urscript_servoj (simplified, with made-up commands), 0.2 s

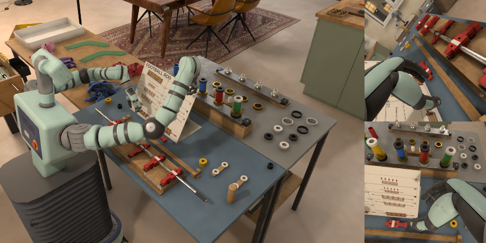R joints 93 70 -30 64 146 -142 112, 566 -345 318, -23 59 -77, 82 -31 -49, 42, tips 12 12 104, 18 67 105, 3 67 105. L joints 84 32 -49 97 113 -89 14, 466 -65 111, 1 1 -100, 0 100 1, 43, tips 13 -12 104, 18 -67 105, 3 -67 105. Torso joints 192. Base. Camera -237 -1179 1089, 53 56 -64, 72 -69 0
right: servoj([1.6222, 1.2296, -0.5187, 1.1212, 2.5440, -2.4839, 1.9509])
right: rq_move(121)
right: set_thumb([0.012, 0.012, 0.104])
right: set_index([0.018, 0.067, 0.105])
right: set_middle([0.003, 0.067, 0.105])
left: servoj([1.4742, 0.5523, -0.8588, 1.6910, 1.9799, -1.5495, 0.2380])
left: rq_move(120)
left: set_thumb([0.013, -0.012, 0.104])
left: set_index([0.018, -0.067, 0.105])
left: set_middle([0.003, -0.067, 0.105])
set_torso([0.192])
set_base([0.000, 0.000, 0.0000])

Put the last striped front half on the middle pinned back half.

right: servoj([1.6199, 1.2423, -0.5206, 1.1436, 2.5572, -2.4811, 1.9626])
right: rq_move(120)
right: set_thumb([0.013, 0.012, 0.104])
left: servoj([1.4735, 0.5599, -0.8583, 1.7096, 1.9780, -1.5479, 0.2496])
left: rq_move(119)
left: set_thumb([0.013, -0.011, 0.104])
left: set_index([0.018, -0.066, 0.105])
left: set_middle([0.003, -0.066, 0.105])
set_base([0.031, -0.008, 0.0002])
